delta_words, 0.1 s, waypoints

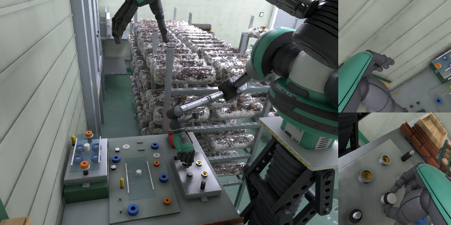R 113 665 762, -1 100 0, 47 0 -88, 15, tips 15 26 124, 16 68 126, 7 45 63, -10 43 57, -22 42 51. L -59 113 577, 0 100 0, 98 0 22, 96, tips 15 12 123, 21 -106 124, 4 -106 125, -13 -107 122, -28 -104 102. Base. Camera 720, 3 48 87, 100 -6 0

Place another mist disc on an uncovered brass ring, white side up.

R up 9 tipnear 1 cw 4 close 1t500500500i499500500m500498509r500498505l501498504 L down 1 tipaway 0 B500500500
